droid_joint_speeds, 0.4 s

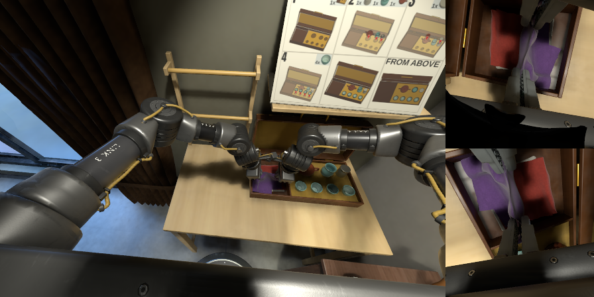R joints 79 31 -110 103 -60 -28 71, 515 -214 106, 25 2 -97, 97 -5 25, 8. L joints 78 -6 -114 76 -40 -15 72, 520 -129 106, 21 -40 -89, -97 5 -25, 3. Torso joints 888. Base. Head 5 52. Camera 126 6 757, 62 5 -78, 8 -100 0

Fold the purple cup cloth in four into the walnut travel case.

[0.09, 0.07, 0.05, 0.33, -0.18, 0.05, 0.24, 0.94, 0.09, 0.01, 0.12, 0.32, -0.27, -0.10, 0.31, 0.96, 0.000, 0.000, 0.000, 0.000, 0.00, 0.00]
